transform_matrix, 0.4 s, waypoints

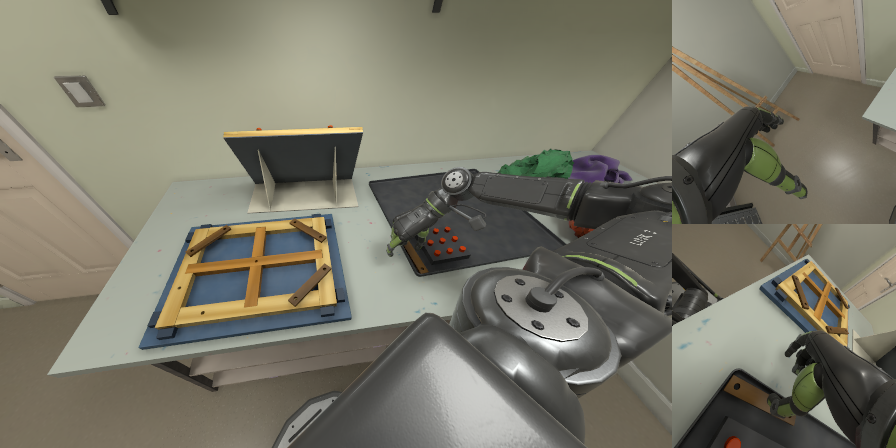R 271 -446 49, 0 -1 -100, 40 92 -1, 44, tips 15 7 120, 15 88 121, 6 43 74, -10 40 66, -21 39 60. L 297 448 422, 0 0 -100, -82 -57 0, 96, tips 15 12 123, 21 -106 124, 4 -106 125, -13 -107 122, -28 -104 102. Base. Head -38 45. Camera 83 -51 548, 55 -44 -71, -62 -78 0
right matrix: -0.918 0.397 -0.003 0.271 0.397 0.918 -0.006 -0.446 0.000 -0.007 -1.000 0.049; gripper: 0.044; thumb: 0.015 0.007 0.120; index: 0.015 0.088 0.121; middle: 0.006 0.043 0.074; ring: -0.010 0.040 0.066; little: -0.021 0.039 0.060
left matrix: 0.575 -0.818 0.003 0.297 -0.818 -0.575 -0.004 0.448 0.005 0.000 -1.000 0.422; gripper: 0.096; thumb: 0.015 0.012 0.123; index: 0.021 -0.106 0.124; middle: 0.004 -0.106 0.125; ring: -0.013 -0.107 0.122; little: -0.028 -0.104 0.102
base: 0.000 0.000 0.000
head: -0.670 0.786

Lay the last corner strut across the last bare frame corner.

right matrix: -0.918 0.397 -0.003 0.273 0.397 0.918 -0.006 -0.446 0.000 -0.007 -1.000 0.025; gripper: 0.043; little: -0.021 0.039 0.059
left matrix: 0.575 -0.818 0.002 0.296 -0.818 -0.575 -0.005 0.448 0.005 0.001 -1.000 0.422
